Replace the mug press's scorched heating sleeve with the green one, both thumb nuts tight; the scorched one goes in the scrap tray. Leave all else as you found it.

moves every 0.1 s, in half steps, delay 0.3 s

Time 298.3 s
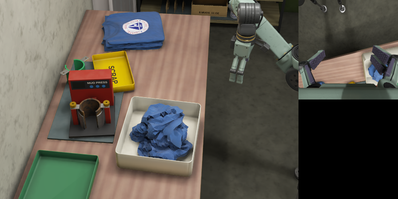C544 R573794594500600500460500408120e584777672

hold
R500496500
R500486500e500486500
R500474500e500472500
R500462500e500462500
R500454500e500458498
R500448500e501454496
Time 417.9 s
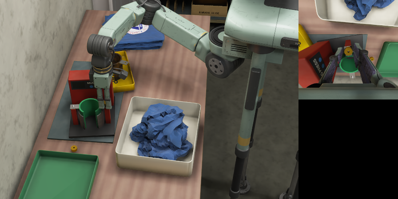C544 R451812576500600499511499401031e489767657

R500500500502428500500
hold
R500500500500496500500
hold
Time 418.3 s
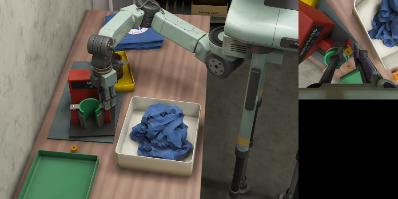C544 R451812576500600499581499441029e487773657

hold
R500500500500508500495
R500500500500550500500
R500500500500594500500
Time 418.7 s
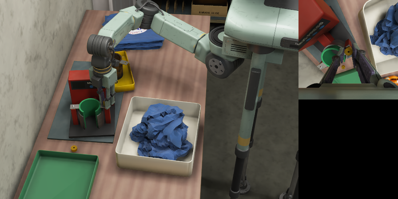C544 R451812576500600500584500445021e487773657

R500500500500614500500
R500500500500622500500
R500500500500620500500
R500500498500620500500
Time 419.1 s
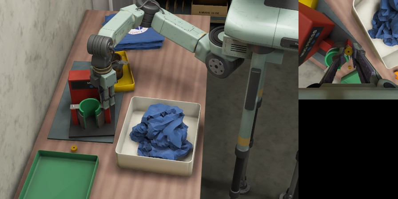C544 R451812576500600500550500414021e488768657

R500500498500620500500
R500500498498618500500
R500500500498618500500e506484500
R500500500500622500500
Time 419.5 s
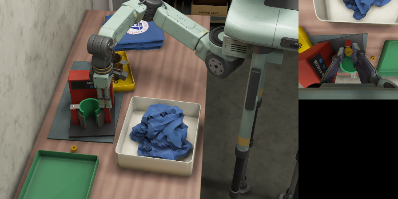C544 R451812576500600500463500407021e491761657

R500500500500624500500e500500500
R500500500500622500500e500502500
R500500500498618500500e498506500
R500500500498620500500e500498498
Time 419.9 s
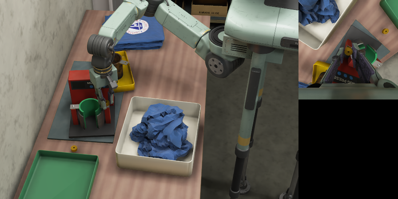C544 R451812576500600500405500470021e492757657

R500500500500620500500e498504500
R500500500500620500500e500500500
R500500500500622500500e498506500
R500500500500622500500e500500500
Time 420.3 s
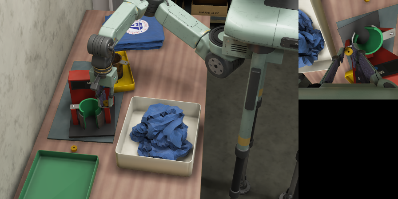C544 R451812576500600500416500554021e492758657

R500500500500620500500e502496500
R500500500498622500500e502496500
R500500500498620500500e500502502
R500500500498620500500e500502502
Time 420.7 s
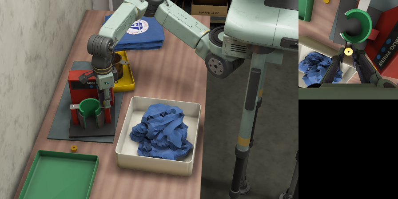C544 R451812576500600500501500600021e492758657

R500500500498620500500e500502502
R500500500498620500500e500504502
R500500500498620500500
R500500500498614500500
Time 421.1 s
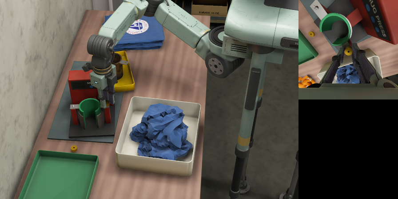C544 R451812576500600500571500570021e492758657

R500500500500572500500
R502500500500526500500
hold
hold
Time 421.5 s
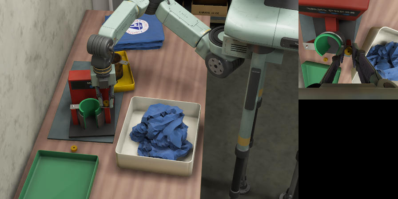C544 R451812576500600500600500495021e494753656

R500500500500498500510
hold
hold
hold
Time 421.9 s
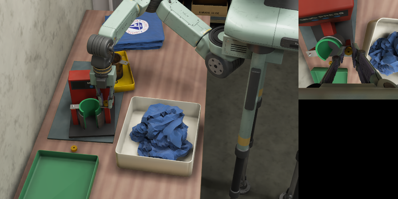C544 R451812576500600500600500490021e494753656

R500500500500492500500
R500500500500452500500e490524505
R500500498500406500500
R500500498500384500500
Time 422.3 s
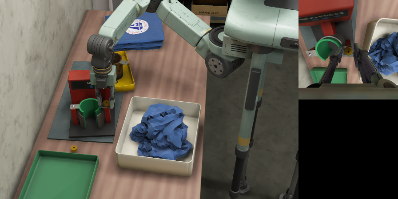C544 R451812576500600500600500491031e494753656

R500500500500380500500
R502500502500380500500e484544503
R500500500500380500500
R500502500500380500500
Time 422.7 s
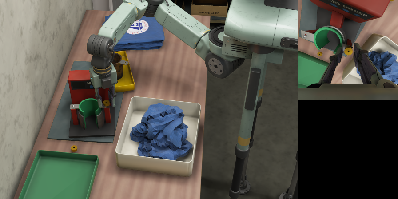C544 R451812576500600500583500556031e491761657

R500502500500380502500e498504498
R502500500500380502500
R502498500500380502500e502494500
R500500500500380500500e502494500
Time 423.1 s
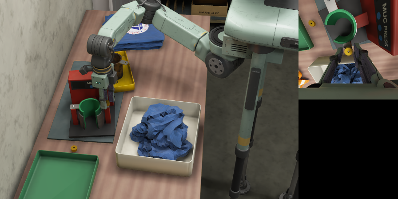C544 R451812576500600499508501600031e488767657

R500500502502380500500
R500500500500378500500e500498500
R500500500500378500500
R500500502500382502500e500500500
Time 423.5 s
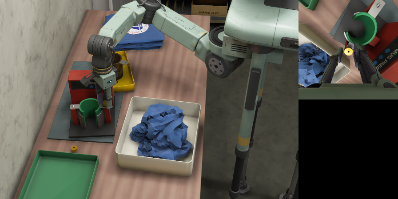C544 R451812576500600500429500570031e488768657

R500502500500378500500e502496500
R498500500500378500500
R498498500500380500500e502494500
R500500500500380500500
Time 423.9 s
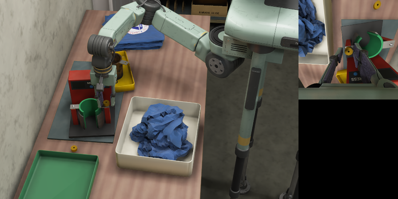C544 R451812576500600500401500488031e489767657

R500500500500378502500e502494500
R500502500500378500500e502494500
R500500500500380500500
R500500500500380500500e500500500
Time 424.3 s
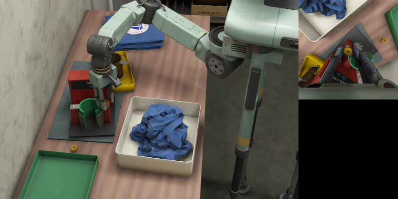C544 R451812576500600500447500415031e488767657

R498500500500380502500
R500498500500378502500e494514496
R500500498500386500486
R500502500500430500500
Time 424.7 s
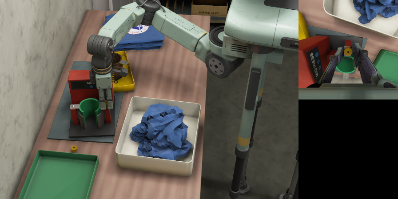C544 R451812576500600500543500410031e488768657

R500500500500474500500
hold
hold
hold
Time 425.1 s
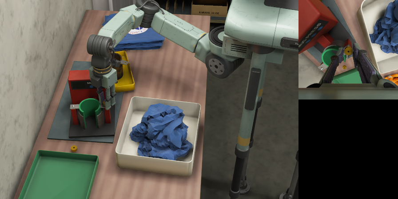C544 R451812576500600499583500445021e487772657

R500500500500510500495
R500500500500550500500
R500500500500594500500
R500500500500618500500
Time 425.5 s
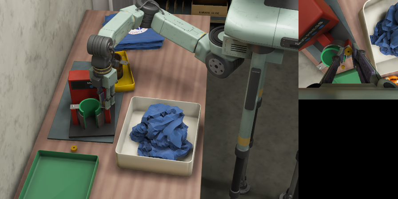C544 R451812576500600499580500440021e487771657

R500500500500618500500
R500500500500620500500
R500500500500620498500
R500500500500622498500e518454497
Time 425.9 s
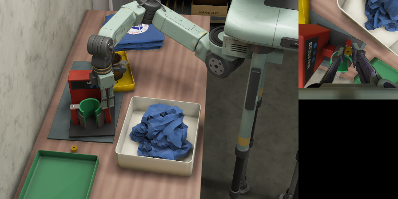C544 R451812576500600500519500402021e489765657

R502500500500624500500e510472497
R502500500500624500500e504490500
R502500500500620500500e498502498
R500500498500620500500e500500500
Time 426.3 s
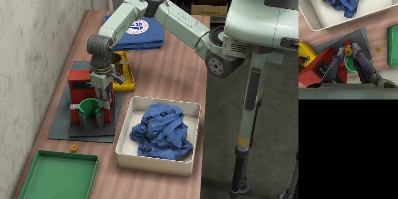C544 R451812576500600500436500423021e492758657

R500500498500620500500e498504500
R500500498498620500500e500502500
R500500498498622500500e498506502
R500500498500620500500e498502500
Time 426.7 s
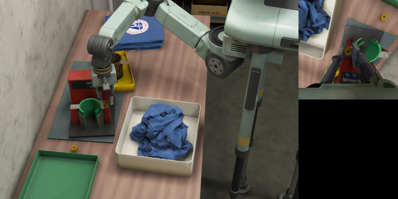C544 R451812576500600500401500514021e492758657

R500500498500622500500e502494500
R500500498498622500500e502498500
R500500500498622500500e502500502
R500500500498620500500e498506500
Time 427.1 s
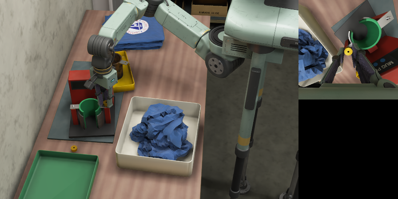C544 R451812576500600500438500579021e492758657

R500500500498620500500e500500500
R500500500498622500500e498504500
R500500500498620500500e502494500
R500500500498620500500e500502502
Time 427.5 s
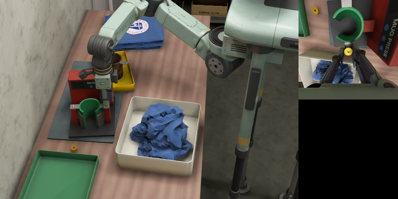C544 R451812576500600500523500597021e492758657

R500500500498620500500e502496500
R500500500498622500500
R500500500498614500500
R500500500500570500500
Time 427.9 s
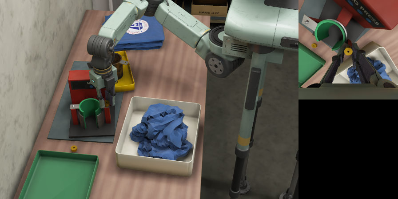C544 R451812576500600500595500532021e492757657

R500500500500526500500
hold
R500500500500498500500
hold
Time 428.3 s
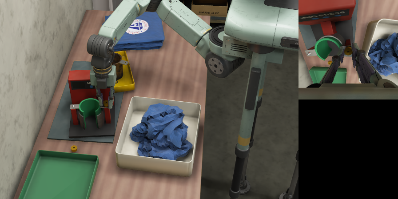C544 R451812576500600500600500491021e494752656

hold
hold
hold
R500500500500498500510
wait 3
R500500500500478500500
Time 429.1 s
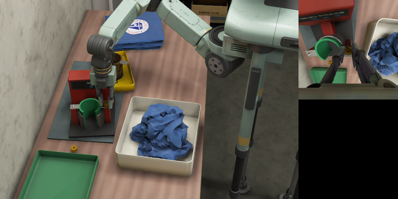C544 R451812576500600500600500492027e494752656

R500500500500432500500
R500500500502396500500
R500500500502382500500
R500500498500402500469
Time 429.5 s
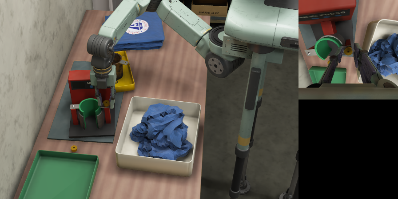C544 R451812576500600500600500504031e493754656

R500500500500450500500
R500500500500484500500e496512502
R500500500
hold
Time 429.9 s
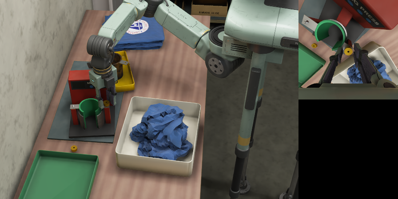C544 R451812576500600500570500571027e491760657

hold
hold
hold
R500500500500516500500
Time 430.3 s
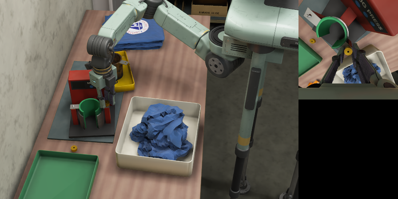C544 R451812576500600500569500572021e491761657

R500500500500546500500
R500500500500560500500
R500500500500550500500
R500500500500532500500
